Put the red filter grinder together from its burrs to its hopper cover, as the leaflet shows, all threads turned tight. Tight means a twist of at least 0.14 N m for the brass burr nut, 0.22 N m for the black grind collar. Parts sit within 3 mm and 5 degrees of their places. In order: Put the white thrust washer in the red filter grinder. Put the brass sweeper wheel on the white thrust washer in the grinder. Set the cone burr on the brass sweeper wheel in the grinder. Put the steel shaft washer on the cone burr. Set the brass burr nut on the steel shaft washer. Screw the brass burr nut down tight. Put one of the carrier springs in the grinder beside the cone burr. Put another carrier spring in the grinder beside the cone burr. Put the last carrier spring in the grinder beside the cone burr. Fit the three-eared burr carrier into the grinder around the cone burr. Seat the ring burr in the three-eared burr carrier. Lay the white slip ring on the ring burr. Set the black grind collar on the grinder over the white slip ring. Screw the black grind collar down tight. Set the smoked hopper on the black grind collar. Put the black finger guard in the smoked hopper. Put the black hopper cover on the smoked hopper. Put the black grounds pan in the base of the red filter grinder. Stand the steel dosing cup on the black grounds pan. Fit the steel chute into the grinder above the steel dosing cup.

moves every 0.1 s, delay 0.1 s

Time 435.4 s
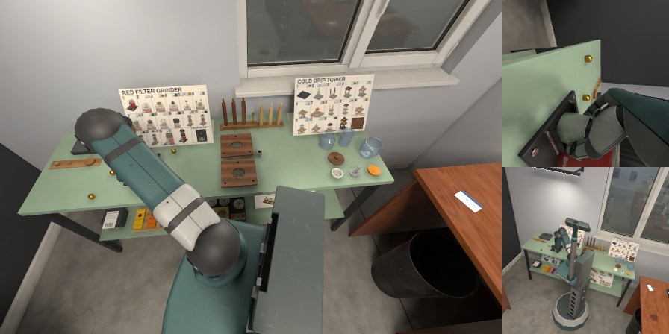C554 R364699386497571571400500495036t516511625i515580625m507545563e420578332 E423554

Rt500499500i500503500m500500506
Rm500500506
Rm500500506
hold
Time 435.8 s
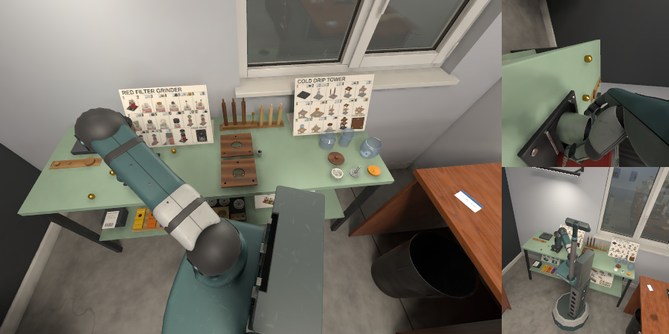C554 R364699386496571571400500495042t516508625i515586625m507544570e420578331 E423554

hold
R501500501
R502501502501500500500t500504500i500495500
hold
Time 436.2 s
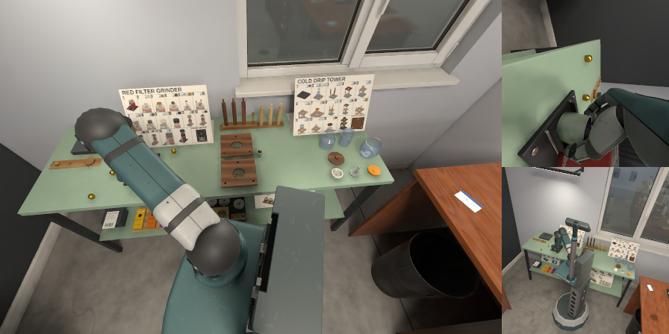C554 R364699386497571571400500495042t516508625i515585626m507544574e420578332 E423554

hold
Rt499503500i500495500
Rt499503500i500495500
Ri500500499
Rt500499500i500499500
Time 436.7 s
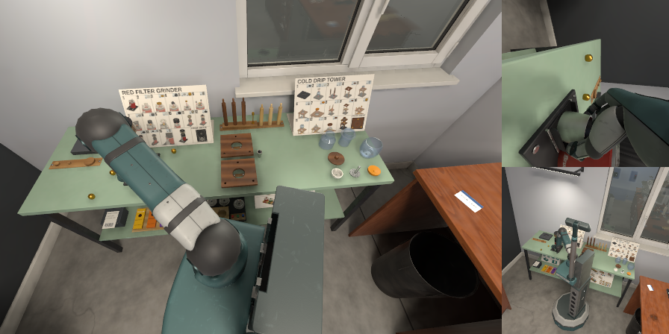C554 R364699386496570571400500495034t515512625i515579626m507544574e420578332 E423554

Rt500504500i500495500m500500499
Rt501508499i501490499m500500497
Rt501510499i501489499
Rm500500497
R500499501t501512499i501489499m500500497
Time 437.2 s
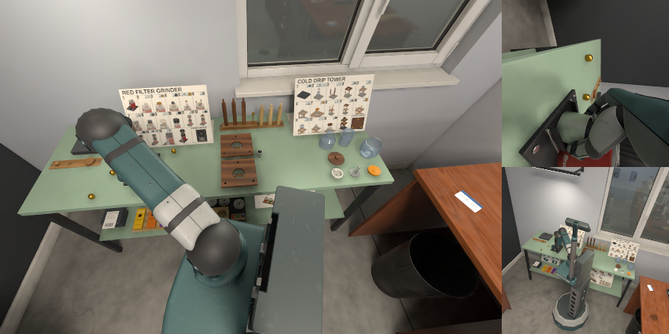C554 R364699386496570571400500495032t515513624i515577625m507544571e420578332 E423554

R499498501m500500497
R499499502t500511499m500500497
R499500502t500508499i501491499
Rt500503500i500497500m500500501
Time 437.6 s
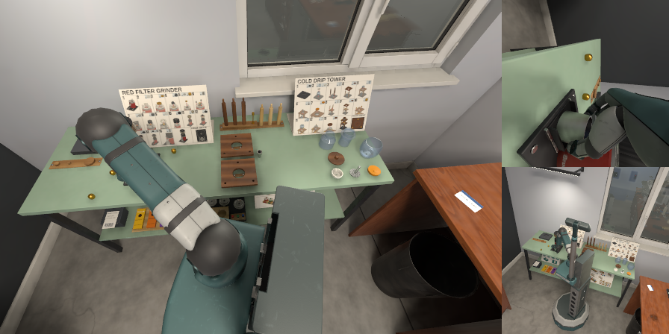C554 R364699387497570571400500495032t516514625i515577626m507544568e420578332 E423554

R500500500t500499500i500501500
Rt500497500i500503500
Rt500495500i500505500
Rt500494500i500508500m500500503
Rt500497500i500505500m500500504
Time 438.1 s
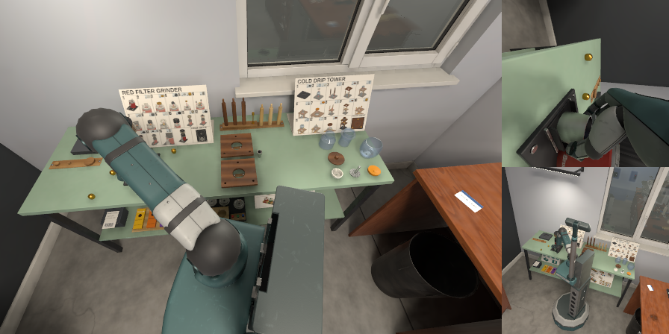C554 R364699387497570571400500495036t515511625i515580626m507544569e420578332 E423554

Rm500500504
Rt500501500
hold
Rm500500501
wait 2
R501500500
